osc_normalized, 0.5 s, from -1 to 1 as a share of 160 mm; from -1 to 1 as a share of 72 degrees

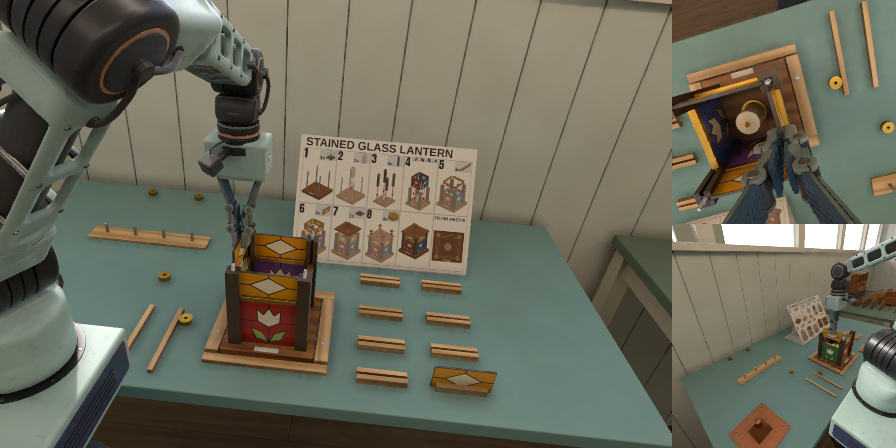R 301 -223 211, 0 1 -100, 0 100 1, 3. Base. Camera -375 -400 657, 86 2 -51, 7 -99 8

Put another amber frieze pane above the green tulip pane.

[0.001, 0.000, -0.199, 0.000, 0.000, 0.000, 1.00, 0.000, 0.000, 0.000]
